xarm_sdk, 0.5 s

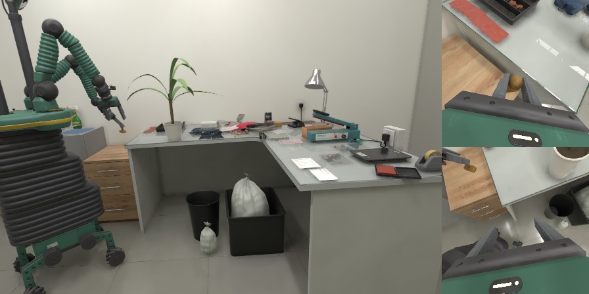R 412 -160 983, 36 30 -88, 64 -77 0, 90. L 586 226 868, 59 -13 -80, -23 -97 -1, 30. Base. Camera -179 -1792 1174, 65 72 -26, 73 -68 -6
right.set_servo_cartesian([411.9, -160.0, 983.3, 179.9, -28.0, 39.9])
right.set_gripper_position(698)
left.set_servo_cartesian([586.0, 225.7, 867.8, -179.6, -37.1, -13.6])
left.set_gripper_position(234)
base.move(0.0, 0.0, 0.0)

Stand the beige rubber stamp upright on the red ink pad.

right.set_servo_cartesian([411.8, -160.0, 983.5, 179.8, -28.0, 39.9])
left.set_servo_cartesian([536.2, 141.1, 928.5, -179.7, -37.1, -24.6])
left.set_gripper_position(189)
base.move(0.0, 0.1, 0.0)
